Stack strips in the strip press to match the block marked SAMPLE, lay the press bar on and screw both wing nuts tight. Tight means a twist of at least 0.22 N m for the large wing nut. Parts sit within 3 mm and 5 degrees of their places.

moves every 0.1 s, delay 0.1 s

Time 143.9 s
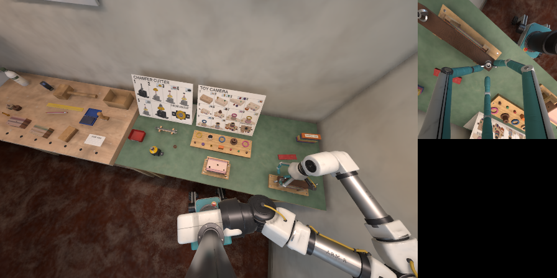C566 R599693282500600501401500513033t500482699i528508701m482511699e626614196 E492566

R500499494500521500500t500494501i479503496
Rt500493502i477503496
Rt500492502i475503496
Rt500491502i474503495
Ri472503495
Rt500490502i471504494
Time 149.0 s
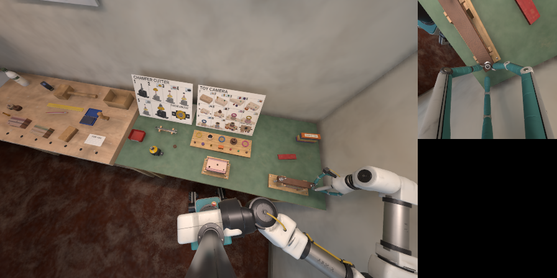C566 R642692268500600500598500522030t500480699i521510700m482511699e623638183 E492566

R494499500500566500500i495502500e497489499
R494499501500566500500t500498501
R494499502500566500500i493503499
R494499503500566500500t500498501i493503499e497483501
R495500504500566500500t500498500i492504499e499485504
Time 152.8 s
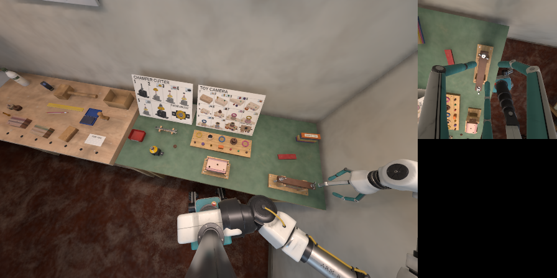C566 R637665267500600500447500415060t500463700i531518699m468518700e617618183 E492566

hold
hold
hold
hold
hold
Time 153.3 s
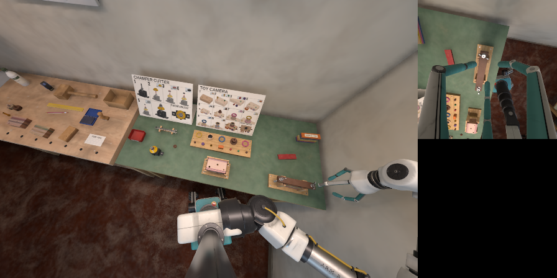C566 R637665267500600500447500415060t500463700i531518699m468518700e618618183 E492566

hold
hold
hold
hold
hold
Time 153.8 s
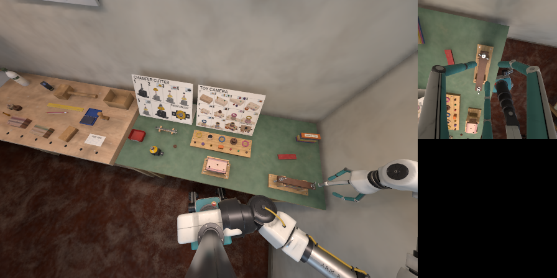C566 R637665267500600500447500415060t500463700i531518699m468518700e618618183 E492566

done
